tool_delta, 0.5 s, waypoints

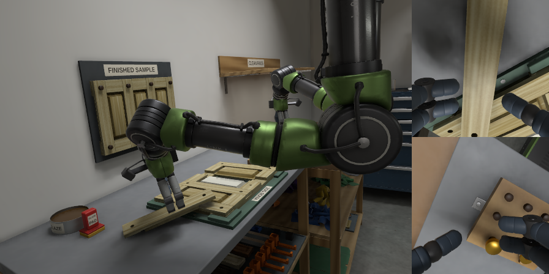R 297 228 1146, 0 100 0, 0 0 -100, 37, tips 0 -27 129, 12 26 130, -12 26 130. L -106 275 627, 13 97 20, -35 -15 93, 43, tips 0 31 129, 12 -29 130, -12 -29 131. Base. Camera 320, -2 19 98, 100 9 0

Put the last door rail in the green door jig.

R500500500500500500501t500501500i500500500m500500500 L501498523502499500501t500500500i500500500m500500500 B500500500
